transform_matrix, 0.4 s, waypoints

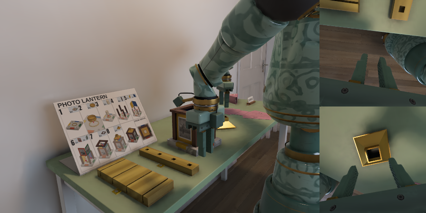R 324 -278 129, 0 1 -100, 47 -88 0, 62. L 299 326 131, 0 -1 -100, -44 -90 1, 22. Base. Camera 187 888 394, 39 -89 -23, -92 -39 -5
right matrix: 0.884 0.467 0.001 0.324 0.467 -0.884 0.005 -0.278 0.004 -0.004 -1.000 0.129; gripper: 0.062
left matrix: 0.898 -0.440 0.002 0.299 -0.440 -0.898 -0.008 0.326 0.005 0.006 -1.000 0.131; gripper: 0.022
base: 0.000 0.000 0.000

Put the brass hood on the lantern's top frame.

right matrix: 0.884 0.468 0.010 0.325 0.468 -0.884 0.007 -0.279 0.012 -0.001 -1.000 0.053
left matrix: 0.898 -0.441 0.002 0.299 -0.441 -0.898 -0.008 0.326 0.005 0.006 -1.000 0.131
